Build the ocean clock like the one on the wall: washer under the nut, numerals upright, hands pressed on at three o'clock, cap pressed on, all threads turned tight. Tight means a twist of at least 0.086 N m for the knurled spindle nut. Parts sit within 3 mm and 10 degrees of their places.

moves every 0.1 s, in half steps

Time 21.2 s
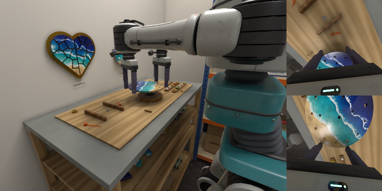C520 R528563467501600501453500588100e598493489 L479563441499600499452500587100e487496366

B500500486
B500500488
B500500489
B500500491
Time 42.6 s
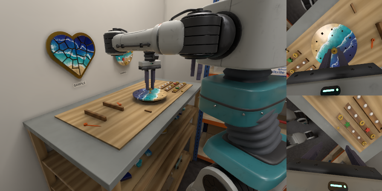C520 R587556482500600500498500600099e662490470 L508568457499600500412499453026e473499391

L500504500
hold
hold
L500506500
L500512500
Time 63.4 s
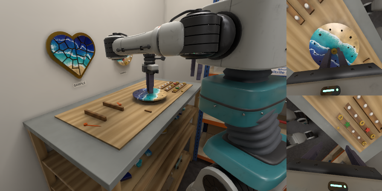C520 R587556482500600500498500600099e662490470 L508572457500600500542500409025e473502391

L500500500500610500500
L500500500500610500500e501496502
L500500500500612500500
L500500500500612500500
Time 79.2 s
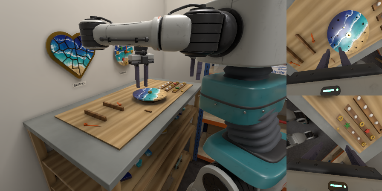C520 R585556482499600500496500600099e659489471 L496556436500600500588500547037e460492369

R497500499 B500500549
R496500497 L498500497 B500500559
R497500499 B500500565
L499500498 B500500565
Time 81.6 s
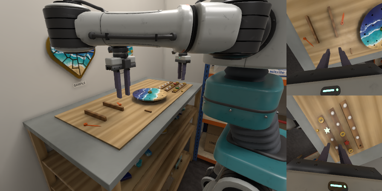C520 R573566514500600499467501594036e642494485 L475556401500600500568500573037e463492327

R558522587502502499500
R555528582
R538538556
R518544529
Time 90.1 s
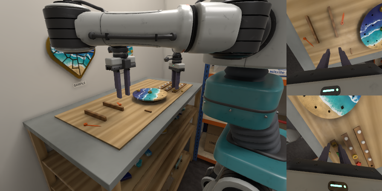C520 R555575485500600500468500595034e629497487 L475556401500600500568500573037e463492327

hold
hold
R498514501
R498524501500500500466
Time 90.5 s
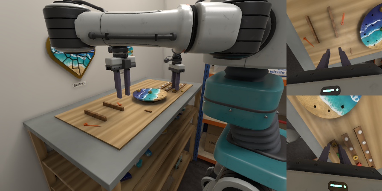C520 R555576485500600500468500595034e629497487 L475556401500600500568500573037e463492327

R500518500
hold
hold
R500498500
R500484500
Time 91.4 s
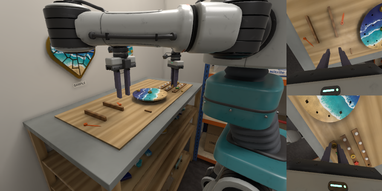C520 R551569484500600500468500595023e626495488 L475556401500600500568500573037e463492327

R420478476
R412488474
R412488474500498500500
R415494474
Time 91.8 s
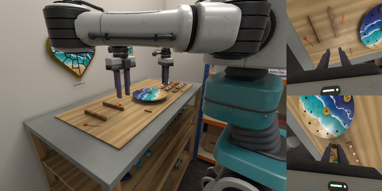C520 R535565480501600500467500594023e607494486 L475556401500600500568500573037e463492327

R420502476
R446518485
R474530494
R493524499
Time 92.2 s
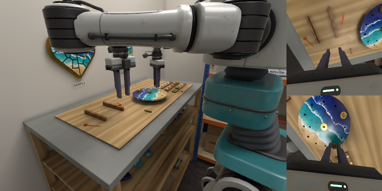C520 R521567476501600500466500594023e595496483 L475556401500600500568500573037e463492327

R499510498
hold
hold
R501500502
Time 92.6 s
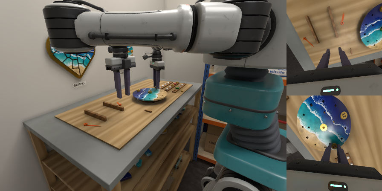C520 R521570475500600500466500594023e595497483 L475556401500600500568500573037e463492327

hold
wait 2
R500502500
R500504500
R500508500
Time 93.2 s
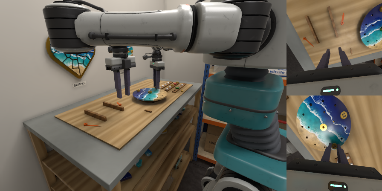C520 R521570475500600500466500594023e595497483 L475556401500600500568500573037e463492327

R500510500
R500508500
hold
hold
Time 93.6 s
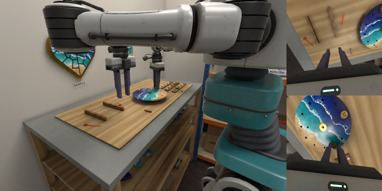C520 R521572475500600500466500594023e595498483 L475556401500600500568500573037e463492327

hold
R500504500
R500508500500500500511
hold
R500502500
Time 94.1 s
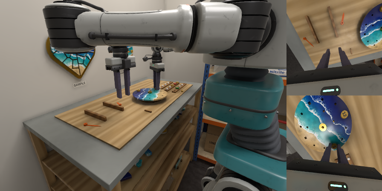C520 R521572475500600500466500594023e595498483 L475556401500600500568500573037e463492327

hold
hold
hold
R500498500
R500486500
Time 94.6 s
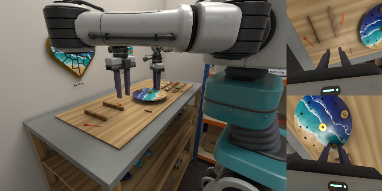C520 R521573475500600500466500594034e595498483 L475556401500600500568500573037e463492327

R502472503
R515460519
R533458539
R551476559
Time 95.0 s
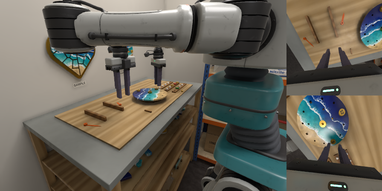C520 R524565480500600500466500594034e599495484 L475556401500600500568500573037e463492327

R565500571
R568512577
R569514578
R569514578500502500500
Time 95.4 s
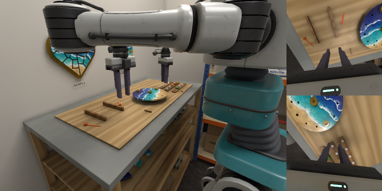C520 R539566496500600500466500594034e613495487 L475556401500600500568500573037e463492327

R569512578
R566514578
R563520572502502499500
R544534551
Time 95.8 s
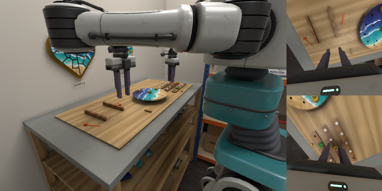C520 R553570512500600500468500595034e625497488 L475556401500600500568500573037e463492327

R524542526
R508530510
hold
hold
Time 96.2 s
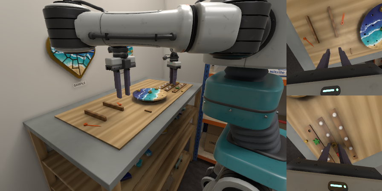C520 R557575516500600500468500595034e626499488 L475556401500600500568500573037e463492327

R499500498
hold
hold
R499512498
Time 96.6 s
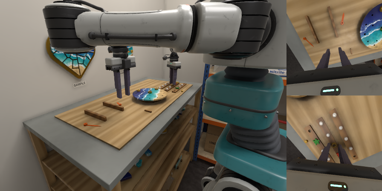C520 R556576515500600500468500595034e626499488 L475556401500600500568500573037e463492327

R499524498500500500466
hold
R500506500
hold
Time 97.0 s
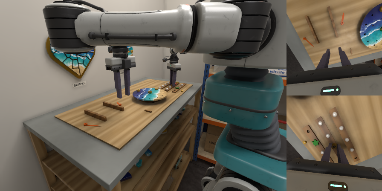C520 R556579515500600500468500595024e625500488 L475556401500600500568500573037e463492327

R500496500
R500482500
R498464497
R493450479
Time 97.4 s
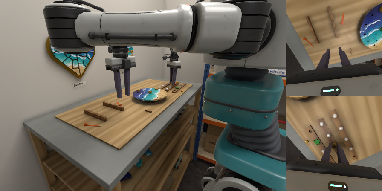C520 R556574514500600500468500595023e626499488 L475556401500600500568500573037e463492327

R483448457
R471462431
R464484410
R462494402497498499500
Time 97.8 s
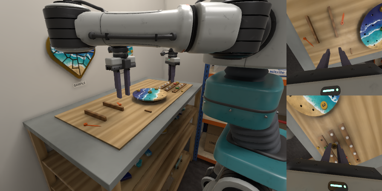C520 R549567498500600501468499595023e625497488 L475556401500600500568500573037e463492327

R462494402
R463494404
R460494403
R460494403500498500500
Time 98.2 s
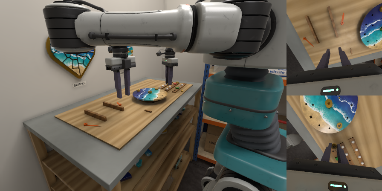C520 R542566480500600500467500594023e616497488 L475556401500600500568500573037e463492327

R460494403
R460494403
R461494405e436496488
R463498404e436494483
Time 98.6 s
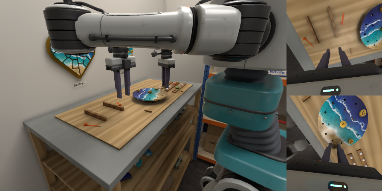C520 R533564459500600501466499594023e603497486 L475556401500600500568500573037e463493327

R464502410
R474520437498498501500
R489536467
R496528489
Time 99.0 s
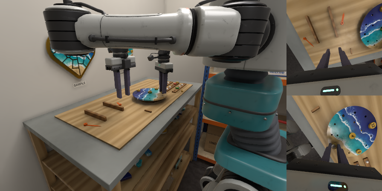C520 R527569445500600500466500594023e592498482 L475556401500600500568500573037e463493327

R498512497
hold
hold
hold
R499500503500504500500
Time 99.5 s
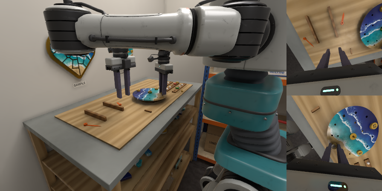C520 R527570445500600500466500594023e592499482 L475556401500600500568500573037e463493327

R499502503500506500500
R499506503
R501510502
R500508500
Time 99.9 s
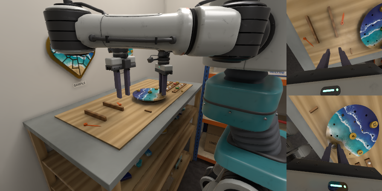C520 R527571445500600500468500595023e592500482 L475556401500600500568500573037e463493327

hold
hold
R500500500
R500496500
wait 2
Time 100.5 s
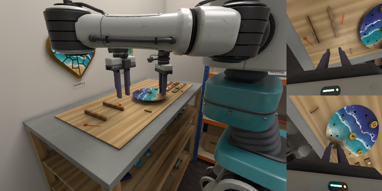C520 R527571445500600500468500595023e592500482 L475556401500600500568500573037e463493327

R502504499
R500508500
R500508500
hold
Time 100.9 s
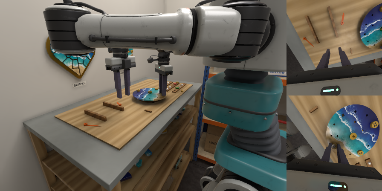C520 R527572445500600500468500595023e592500482 L475556401500600500568500573037e463493327

hold
hold
R500504500 L492494477
R500508500500500500511 L482488451
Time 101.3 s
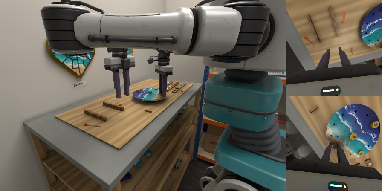C520 R527572445500600500468500595023e592500482 L474556399500600500568500573037e463493325

L474484430
R501500502 L470482418
R501488502 L468484415
R502472503 L469492419
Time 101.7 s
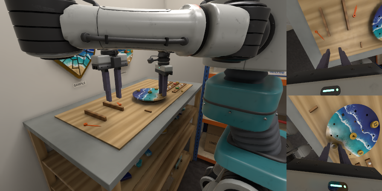C520 R527571445500600500468500595034e593500482 L467552380500600501568500573037e464493307

R510456522 L479512445
R522452547 L491530471
R533472571 L497524490
R541496589
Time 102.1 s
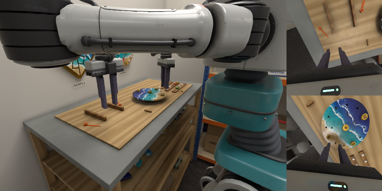C520 R533563457500600500468500595034e600497485 L465556374500600500568500573037e466495299

R545506596
R546508598
R545508596 L500500500
R545506596e556496506
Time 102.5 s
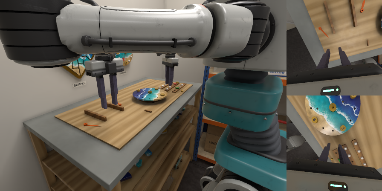C520 R543565478500600499468501595034e616498488 L465556374500600500568500573037e466495299

R545506596e552492503
R546506598
R546508598
R545508596
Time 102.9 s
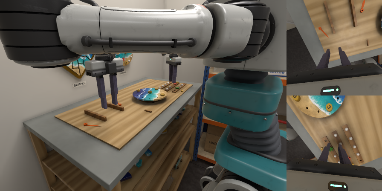C520 R553567499500600499468501595034e626497488 L465556374500600500568500573037e466495299

R545506596
R545506596
R545506596
R545508596
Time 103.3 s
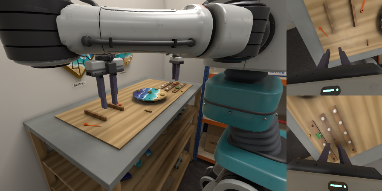C520 R563568520500600499468501595034e630498487 L465556374500600500568500573037e466495299

R545510596
R541514589
R528528562
R514540533
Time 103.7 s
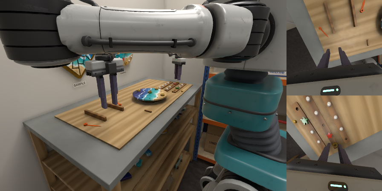C520 R570572535500600499468501595034e628500488 L465556374500600500568500573037e466495299

R503530514
hold
hold
R500500500502500499500
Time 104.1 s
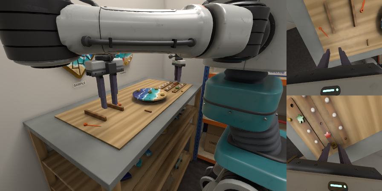C520 R571575537500600499468501595034e627501488 L465556374500600500568500573037e466495299

hold
hold
hold
L501502502
hold
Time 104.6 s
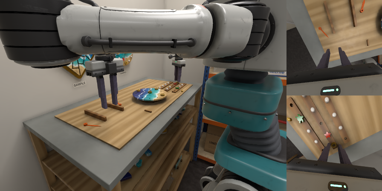C520 R571575537500600500468500595034e627501488 L465556374500600500568500573037e466495300

hold
hold
R501512497
R500524496500500500466
R501518497
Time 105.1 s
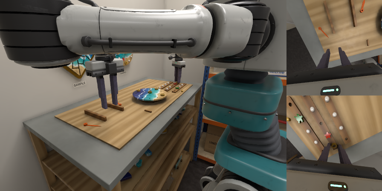C520 R571577537500600500468500595034e627502487 L465556375500600500568500573037e466495300

R500506500
hold
R500498500
R500484500
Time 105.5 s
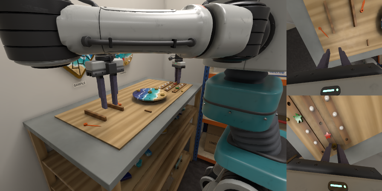C520 R571579537500600500468500595023e627502487 L465556375500600500568500573037e466495300

R496464497
R484448479
R469444457
R452460435e498478501
